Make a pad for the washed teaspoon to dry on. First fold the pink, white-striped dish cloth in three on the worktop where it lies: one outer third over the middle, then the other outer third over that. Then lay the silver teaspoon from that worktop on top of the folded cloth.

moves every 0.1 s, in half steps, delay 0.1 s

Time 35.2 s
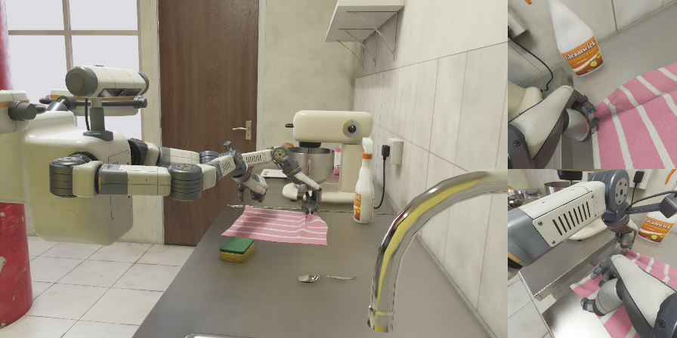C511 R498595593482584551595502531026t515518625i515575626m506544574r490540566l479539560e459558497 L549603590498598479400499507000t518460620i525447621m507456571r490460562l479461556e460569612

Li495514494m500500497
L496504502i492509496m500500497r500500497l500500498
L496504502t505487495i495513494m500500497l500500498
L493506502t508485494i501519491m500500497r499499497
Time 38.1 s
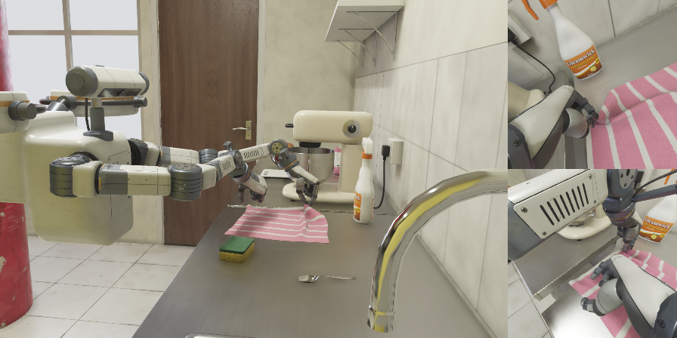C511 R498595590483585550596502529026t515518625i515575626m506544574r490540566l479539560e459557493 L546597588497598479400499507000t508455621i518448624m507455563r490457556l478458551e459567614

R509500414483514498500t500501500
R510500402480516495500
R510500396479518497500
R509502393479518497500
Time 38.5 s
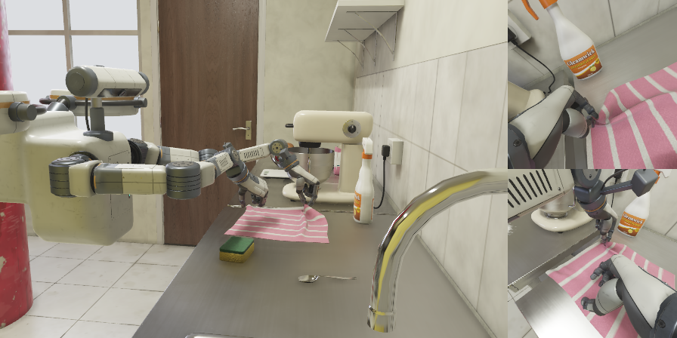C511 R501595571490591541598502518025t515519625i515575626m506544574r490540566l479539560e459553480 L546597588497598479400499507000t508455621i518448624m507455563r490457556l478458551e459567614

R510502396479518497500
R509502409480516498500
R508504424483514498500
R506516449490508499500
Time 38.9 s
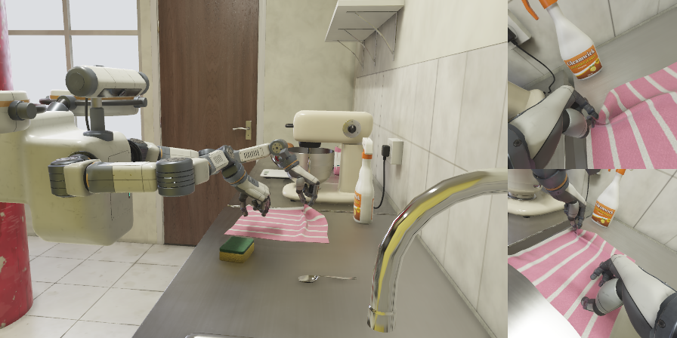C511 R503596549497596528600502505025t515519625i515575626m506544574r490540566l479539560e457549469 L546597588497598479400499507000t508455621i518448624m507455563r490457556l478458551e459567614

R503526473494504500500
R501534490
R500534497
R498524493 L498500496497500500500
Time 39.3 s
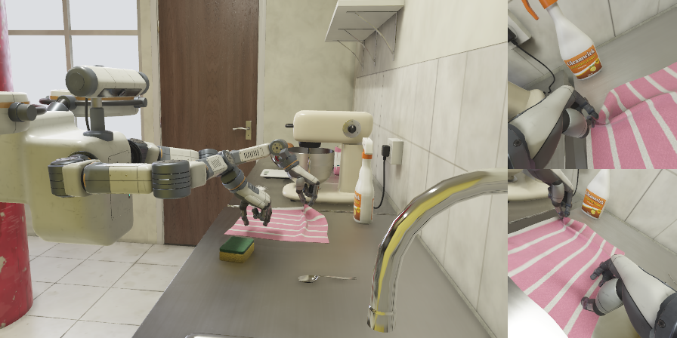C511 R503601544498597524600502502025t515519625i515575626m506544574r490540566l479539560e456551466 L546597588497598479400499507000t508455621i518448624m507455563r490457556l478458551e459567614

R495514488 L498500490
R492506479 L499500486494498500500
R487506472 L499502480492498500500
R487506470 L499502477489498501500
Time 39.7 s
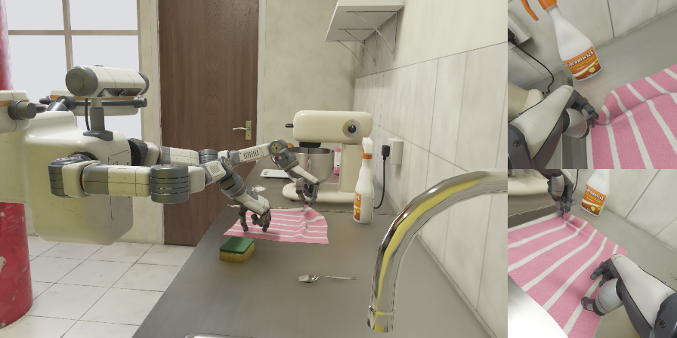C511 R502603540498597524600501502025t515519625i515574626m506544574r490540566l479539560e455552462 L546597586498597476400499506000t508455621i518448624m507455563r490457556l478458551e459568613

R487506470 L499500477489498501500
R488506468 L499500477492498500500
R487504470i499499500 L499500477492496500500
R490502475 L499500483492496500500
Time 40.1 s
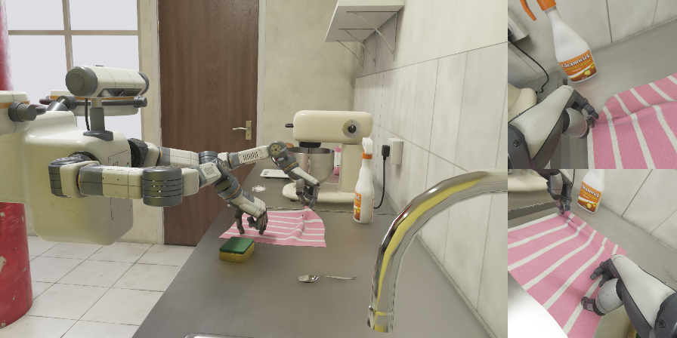C511 R500603534499597525600501502024t515519625i515574626m506544574r490540566l479539560e452552456 L546597581498595469400499504000t508455621i518449624m507455563r490457556l478458551e459570613

R495494485 L500500492492498500500
R497474495 L500502497486498501500
R499454507500500500500t500499500i500501500 L500502503483496501500
R499452528501500499500 L499502504483494501500
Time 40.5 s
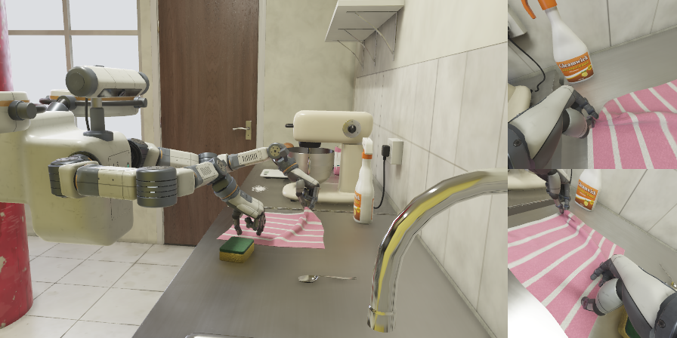C511 R498599531498597524600502502024t515519625i515574626m506544574r490540566l479539560e451549455 L545597578498592461400499502000t508456621i518449624m507455563r490457556l478458551e458571614

R499460552503498500500 L500500503486496501500
R499478577506498502500 L501500501492498500500
R497490596510498501500
R496498606510498501500
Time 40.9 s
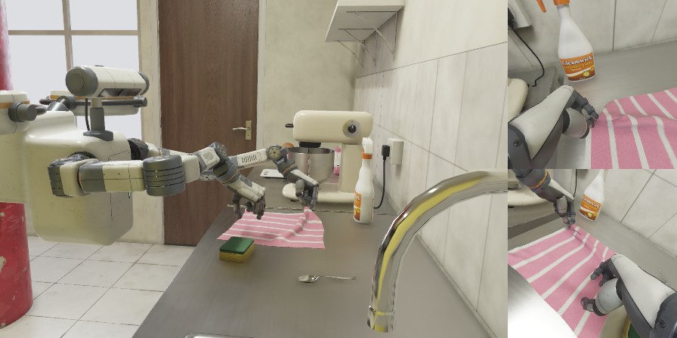C511 R498592545497596527600502503025t515519625i515575626m506544574r490540566l479539560e456547467 L546597579499588453400498500000t508456621i518449623m507455563r490457556l478458551e457572614

R496500609508496500500
R496500609508496500500
R496500606511498499500
R497498596508498500500
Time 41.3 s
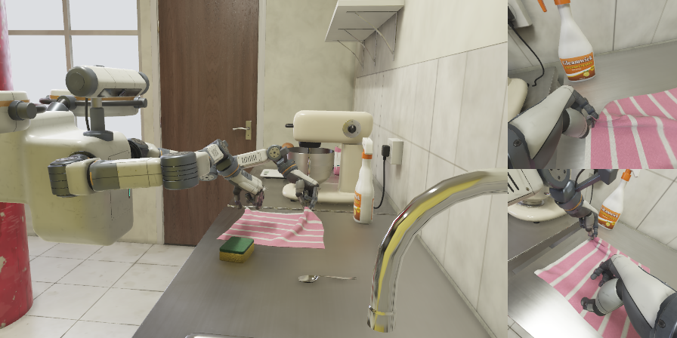C511 R497592569496594534600502506026t515519625i515575626m506544574r490540566l479539560e459548486 L546597579499588453400498500000t508456621i518449623m507455563r490457556l478458551e457572614

R498498587508498500500
R498500565
R498500544504500498500
R500500521
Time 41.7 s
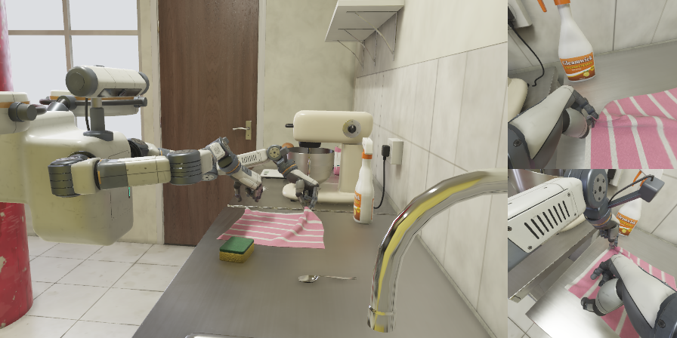C511 R497592585496592538600502507026t515519625i515575626m506544574r490540566l479539560e458549499 L546597579499588453400498500000t508456621i518449623m507455563r490457556l478458551e457572614

R500500506
hold
hold
R510510501504506501500t500499500i500501500
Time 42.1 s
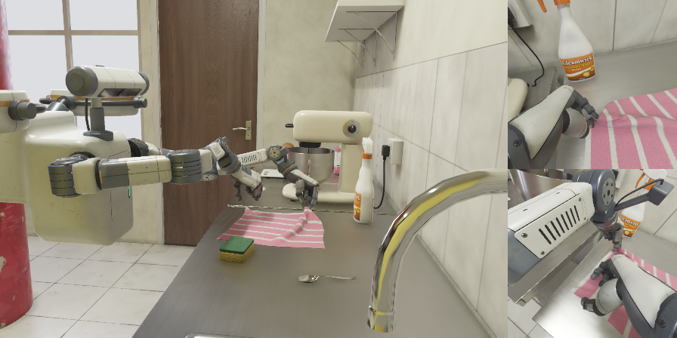C511 R497592587496592539600501507026t515519625i515575626m506544574r490540566l479539560e458549500 L546597579499588453400498500000t508456621i518449623m507455563r490457556l478458551e457572614

R520522505507514501500
R526532507510518501500
R526534507508518500500
R517532505506512500500
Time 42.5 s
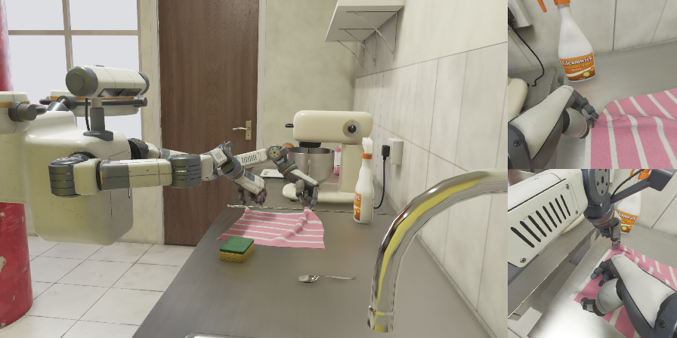C511 R502598589501590544600502495027t515518625i515576626m506544574r490540566l479539560e458554502 L546597579499588453400498500000t508456621i518449623m507455563r490457556l478458551e457572614

R507530504
R503526500
R501522499
R500514500
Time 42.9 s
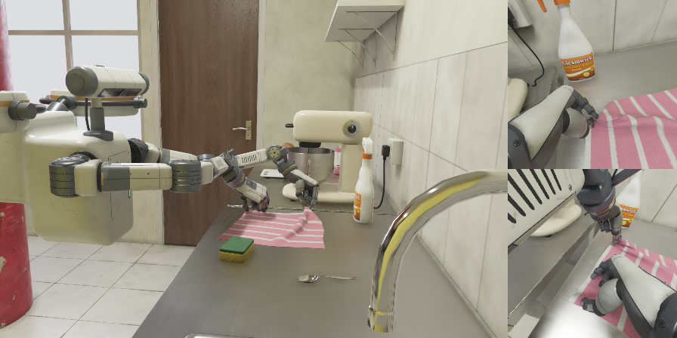C511 R503603589502589545600501493026t515518625i515575626m506544574r490540566l479539560e457557503 L546597579499588453400498500000t508456621i518449623m507455563r490457556l478458551e457572614

Ri500501500
hold
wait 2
Rt500499500i500501500
hold
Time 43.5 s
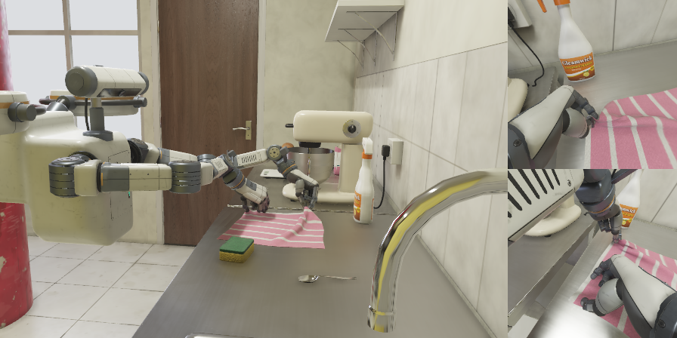C511 R503603589502589546600501493027t515518624i515576625m506544574r490540566l479539560e457557503 L545597579499588453400498500000t507455621i518450623m507455563r490457556l478458551e457572614

Ri500502500
hold
R500508500t500501500i500501500
R501508501t500507499i500493499m500500499r500500499l500500499
R504508501t501514498i501487498m500500497r500500497l500500497
R504508501t501518497i502483497
R503508500t500515497i501486497m500500497r500500497l501500497
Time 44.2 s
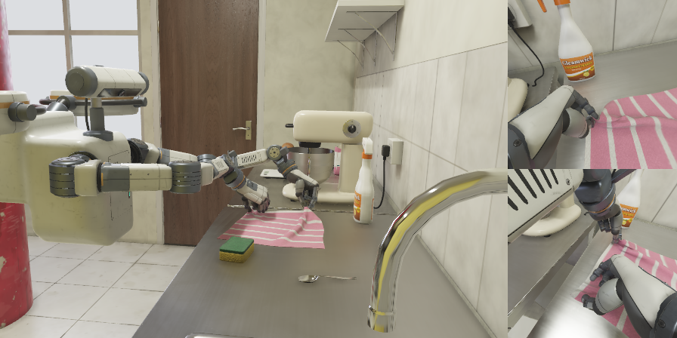C511 R504604589502589545600501493009t517529623i516564623m506544571r490540563l479539557e457557504 L546597579499588453400498500000t507455621i518450623m507455563r490457556l478458551e457572614

R503506500t500511498i501490498m500500497r500500497
R504504498t499508498i500493499m500500497l501501498
R504502498t499505499i500496500m500500497r500500497l500501498
R507502498t498501500i499502501m500500497l500500498
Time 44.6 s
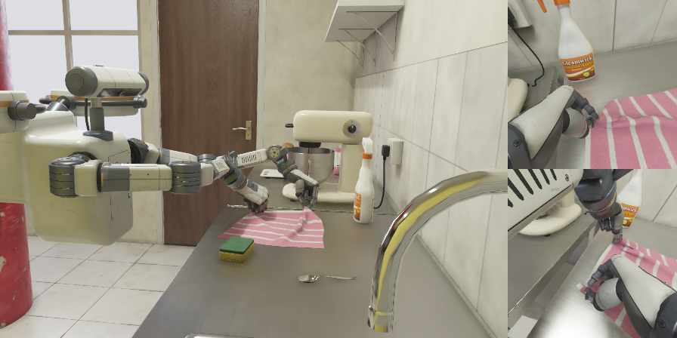C511 R504604589501589546600502494000t517538621i517554622m507544567r491540560l479540554e457557504 L545597579499588453400498500000t507455621i518450623m507455563r490457556l478458551e457572614

R508504500t498499501i499504502m500501498r499501498l500501499
R506502500t499500501i500502501
R506504500t499502500i500499500
Rt499504499i500497499m500500501r500501500
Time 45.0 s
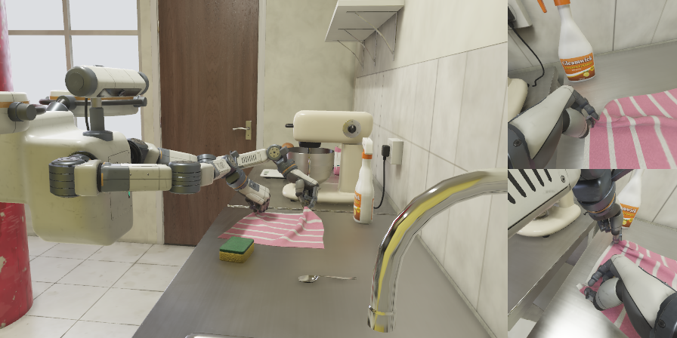C511 R506604589502589545600502493000t517538622i517556623m507545565r490541559l479541553e457557504 L546597579499588453400498500000t507455621i518450623m507455563r490457556l478458551e457572614

R504504498t499505499i500496499
R506504500t499506499i500495499m500500499l500500499
Rt499506498i501495498r500501499
Rt499508498i501493498
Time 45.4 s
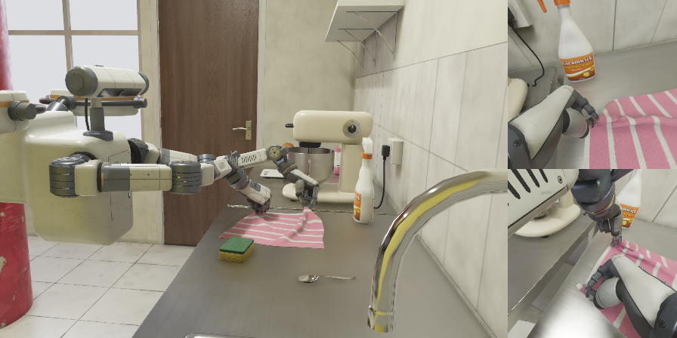C511 R506604589502589546600502493000t517540622i517553623m507544565r490542558l478541552e457557504 L545597579499588453400498500000t507455621i518450623m507455563r490457556l478458551e457572614

Rt499509497i501492497m500500499r500501498l500500499
Rt500510497m500500498
Rt500510496i502491496l500501499
hold
Rr500500499
R500500500
R500494500i501491497
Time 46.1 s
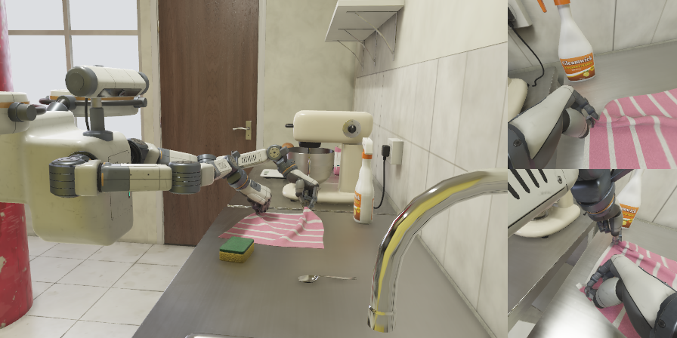C511 R506604589502589545600502493000t517541622i517553623m507545563r490543556l478542551e457557504 L546597579499588453400498500000t507455621i518450623m507455563r490457556l478458551e457572614

R500488500m500501500
R499482499t499505499i500496499
R499480499t499501500i500499500
R500478497t499501500
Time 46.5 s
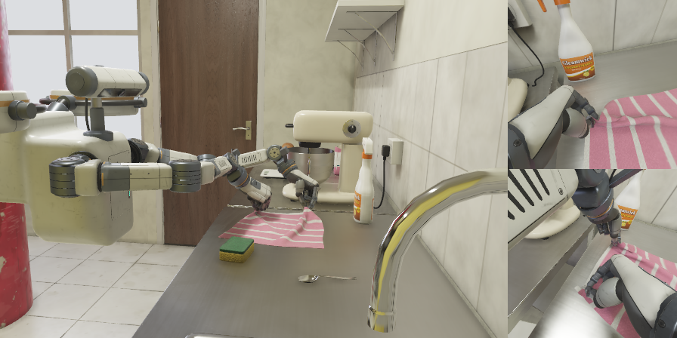C511 R506601589502589545600502493000t516542622i517552623m507545563r490543556l478542551e457555504 L546597579499588453400498500000t507455621i518450623m507455563r490457556l478458551e457572614

R501484499t500503499i500497499
R500492500t499499502i499501502m499498511r500497510l501497508
hold
Rt499501501i500499501
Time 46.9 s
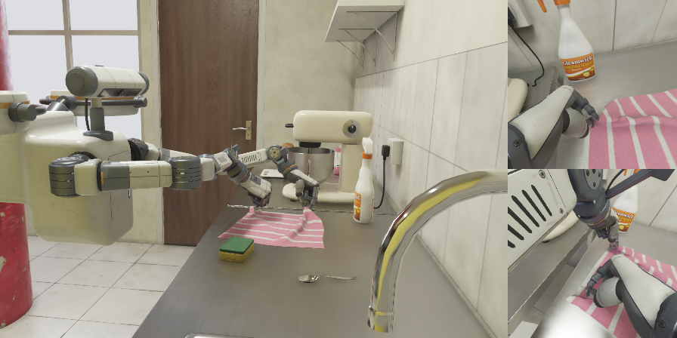C511 R506598588502589545600502493000t515540624i516554625m506543569r490540562l479540556e457554504 L546597579499588453400498500000t507455621i518450623m507455563r490457556l478458551e457572614

Rt500502500i501497500r500500502
R499498499t500500501i500499500l500500501
R497492497t500493501i499507501
R496486496t500486500i498515500
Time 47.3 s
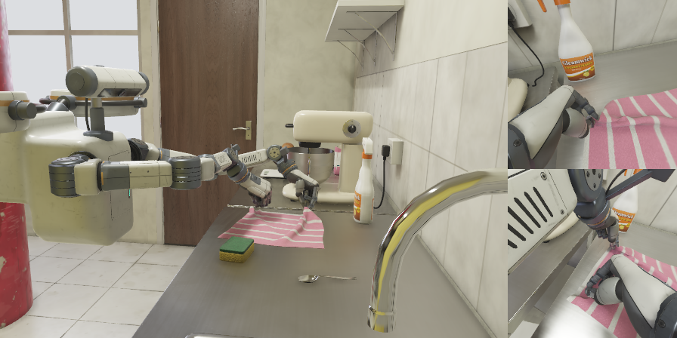C511 R506598588502589545600502493000t515540625i516554626m506543574r490540566l479539559e457554503 L546597579499588453400498500000t507455621i518450623m507455563r490457556l478458551e457572614

R494484495t500485499i498518500
R496488496i499510499
R499496499
hold
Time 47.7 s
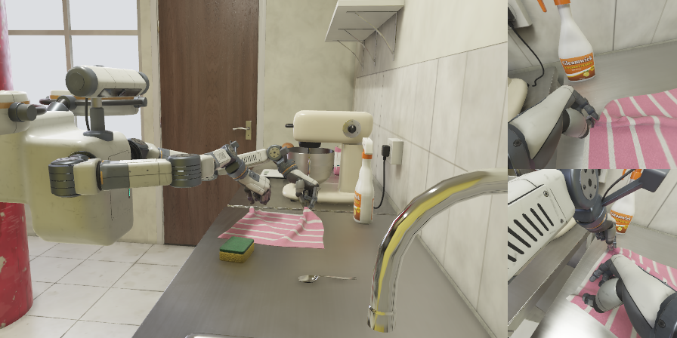C511 R505595587502589545600502493017t515525624i515570626m506544574r490540566l479539560e458552502 L546597579499588453400498500000t507455621i518450623m507455563r490457556l478458551e457572614

hold
hold
hold
R491506510504506498500t500501500i500499500 L500500503496500499500t511479490i504522488
R480512522510512498500 L499500504490500499500t510482493i503519491
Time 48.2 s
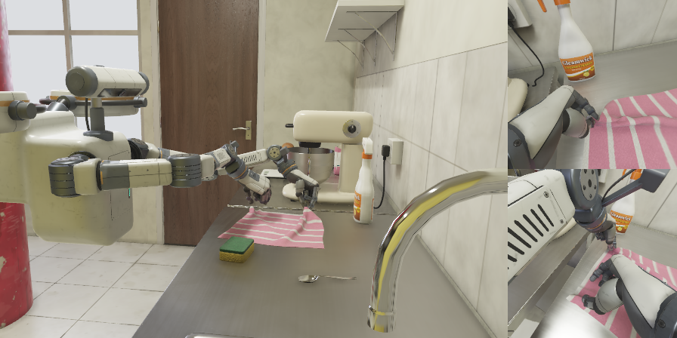C511 R505596588503589546600501492018t515524624i515570625m506544574r490540566l479539560e457553503 L546597579499588452400499500000t507455621i518450623m507455563r490457556l478458551e457572614

R473518527511516499500 L499502507487500499500t510484494i503516492
R475520526511516499500 L502500507487500499500t510485495i503515493
R484524518507510498500 L502500507490500502500t510486495i503514493
R492526509503504500500 L500500503494500500500t510487496i502513494
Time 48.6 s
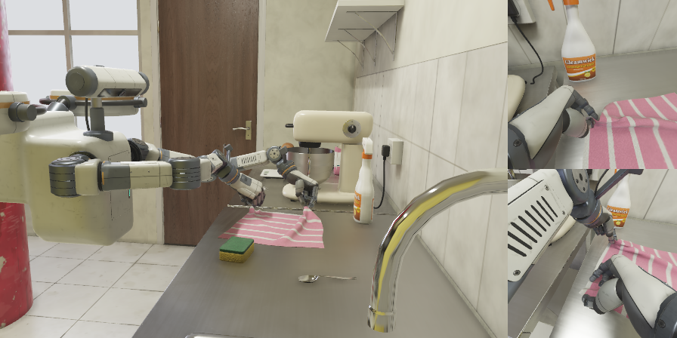C511 R500600594509585552598501482017t515524624i515569625m506543574r490540566l479539560e456556506 L546597580499583444400498500000t506456621i517450624m507455563r490457556l478458551e457574615

R497524503e497526503 L500498503497500500500
R499522501e499526504 L500498503497500500500t510488496
R501514499e500516503 L500500503
Li502512494e499498504
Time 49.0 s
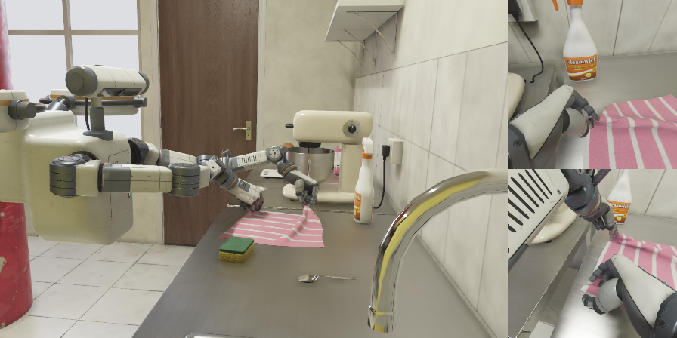C511 R500603594509584553598501481016t515525624i516568625m506543574r490540566l479539560e456560507 L545597580499582443400499500000t506455621i517450624m507455563r490457556l478458551e456574615

Li502512495
Ri499501500 Lt510489497
hold
Ri499502500
Rt499503500i499498500 Lt510488496
R501508499t500506499i500495499l500500499
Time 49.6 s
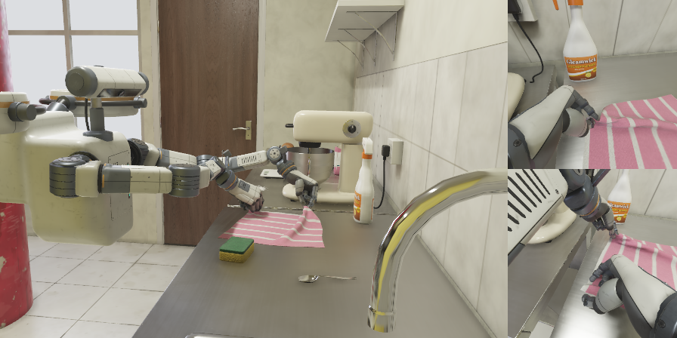C511 R500603594509584553598501481016t516525624i515568625m506543574r490540566l479539560e456560506 L546597580499582443400499500000t506456622i517450624m507455563r490457556l478458551e456573615

R504510498t500512497i501488497m500500497r500500497l501500497
R507510498t501516495i502483495
R507508498m500500497r500500497l501501497
R507504498t499509498i501493498m500500497r500500497l501500497
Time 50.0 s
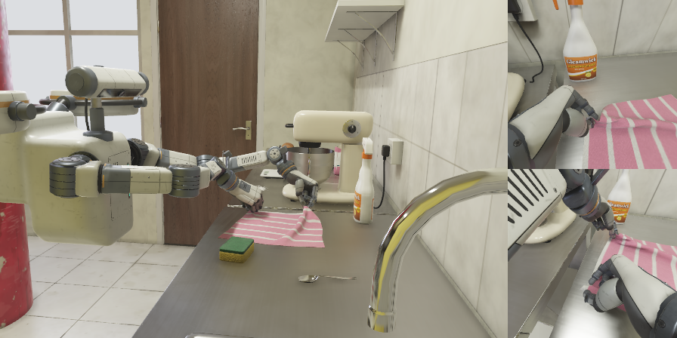C511 R501604594509585553598501481000t517537621i517555622m506543571r490540563l479539557e456560507 L546597580499582443400499500000t506456622i517450624m507455563r490457556l478458551e456573615

R507502498t499506499m500500497r500500497l500500498
R507502498t499507499i501495499m500500497r500500497l500500498
R507502498t499508498i501493498m500500497r500500497l500500498
Rt499509498i501492498m500500497r500501497l500501498
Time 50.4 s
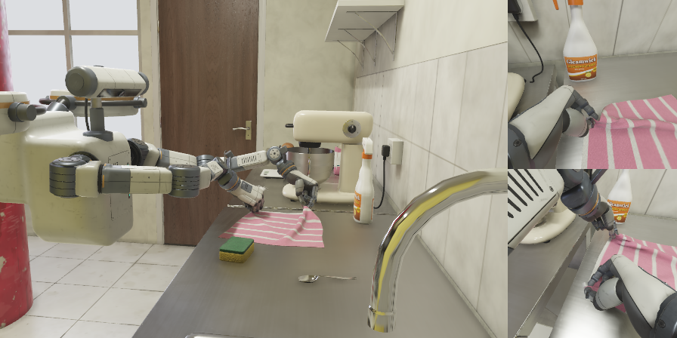C511 R501604594509585553598502481000t518539622i517554622m506544567r490540560l479539554e456560507 L546597580499582443400499500000t506456622i517450624m507455563r490457556l478458551e456573615

R504504498m500500497l500501498
Rt499510497i501491497
Rt500511496i502490496m500501498r499501499l500501499
hold
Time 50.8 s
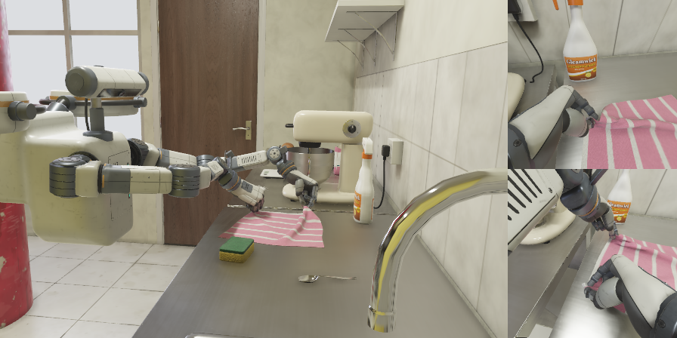C511 R502604594509584553598502481000t518539623i517554623m506545563r490542556l478542551e456560507 L546597580499582443400499500000t506456622i517450624m507455563r490457556l478458551e456573615

Rr500502499l500501499
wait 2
R501496499
R501488499r499501500
R500480497t499509497i501492497
R497478495t498504499i500497499
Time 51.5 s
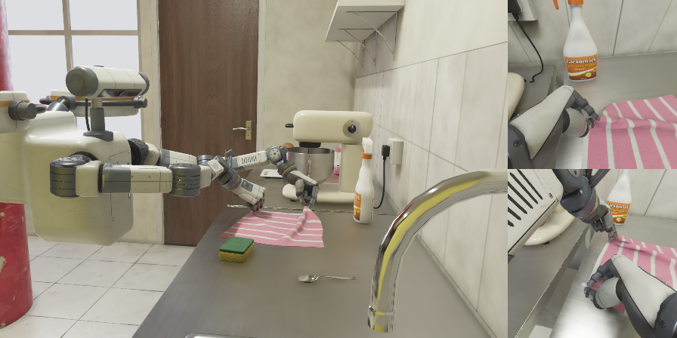C511 R502602593509585552598502481000t518539623i517554623m506545563r490543556l478542551e456559506 L546597580499582443400499500000t506456622i517450624m507455563r490457556l478458551e456573615

R495478490t498502500i499499500
R495482490i500498500
R498488493t499503499l500500501
Ri501497499
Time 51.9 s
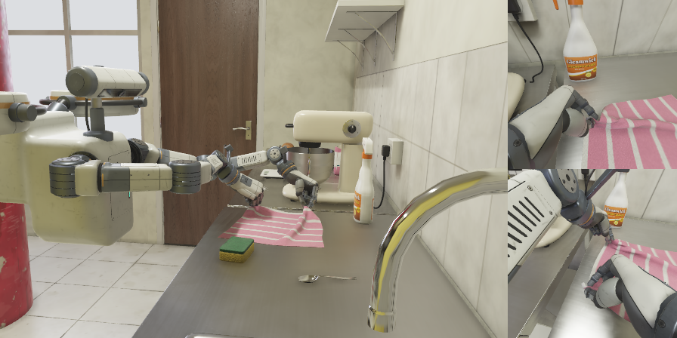C511 R501598591509585552598501481000t516539623i517555624m506545563r490543556l478542551e457557504 L546597580499582443400499500000t506456622i517450624m507455563r490457556l478458551e456573615

Rt500504499
Ri500496499
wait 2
L503506505504500501500
L505512510508502500500
L505514512510502498500
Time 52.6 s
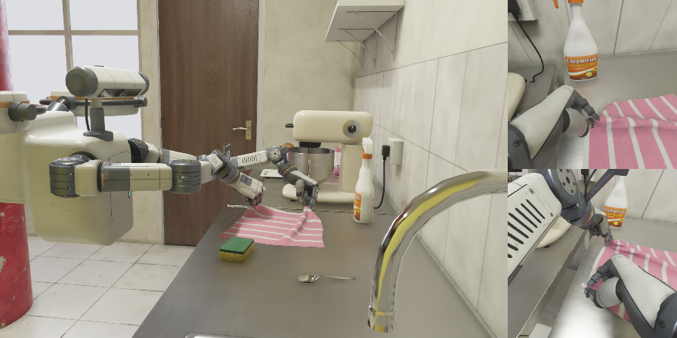C511 R501598591509585552598502481000t516539623i516554624m506545563r490543556l478542551e457556504 L546598582498584445400498501000t506456622i517450624m507455563r490457556l478458551e457573615

L506510511508502500500
L503506505t510495499i501506497m500500502r500501502l500501501
Lt509506501i499495500m500501507r500502507l501502505
Lt509514503i498487502m500501506r500502506
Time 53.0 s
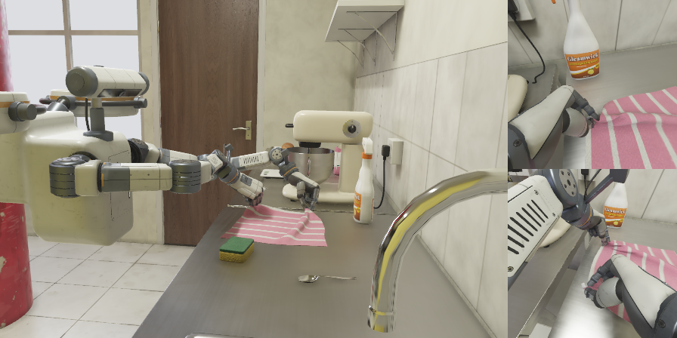C511 R501598591509585552598502481000t516539623i516554624m506545563r490543556l478542551e457557504 L547600583498586448400498502000t506457621i517449624m507456566r490459559l478459553e457572614

Lt510516503i498485502m499501508
Lt505511502i499489501r500500502l500500502
Lt501504500i500496500r500500502
Rm500500501 Lt499500500m500500501r500500502l500500502
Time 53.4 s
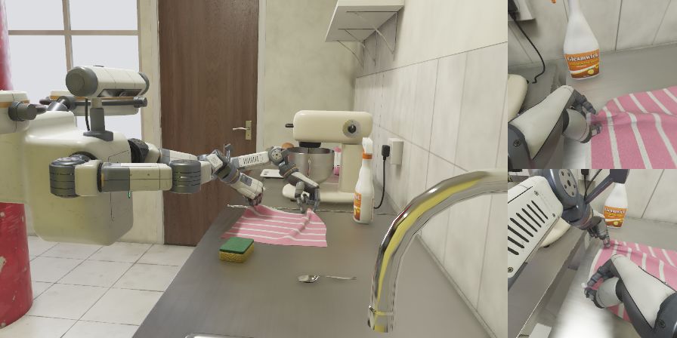C511 R501598591509585552598502481000t516539623i516554624m506545563r490543556l478542551e457557504 L547600583498586448400499502011t516472624i516435625m506457574r490460564l478460557e457572614

L501498501t499504500i500495500r500500502
R497500500500496500500 L504488501t499507500i499493500r500500502l500500502
R496500499500494500500 L507478504
R493500496500492500500 L507474507503500500500t500504500l500501501
R488502495501490499500 L506472508507502498500i500499500
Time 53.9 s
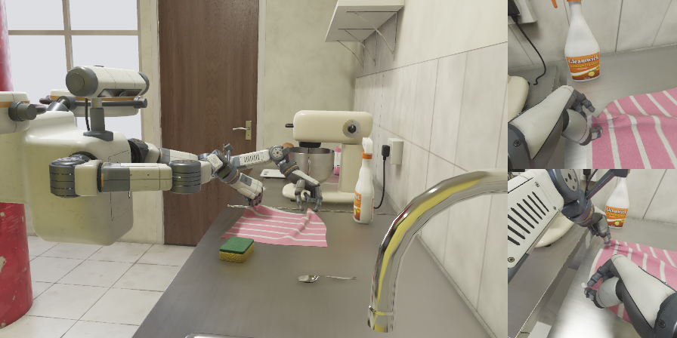C511 R500598591507585553599501484000t516539623i516554624m506545564r490543556l478542551e457557502 L548597584498586448400499502021t515478624i515428625m506457574r490460566l478460559e459570613

R483502493501488499500 L503478508514502499500
R475504492501488501500 L502480507518502500500l501500500
R471504490501488501500 L499482507520504499500
R470504489500490500500 L498484509520504499500
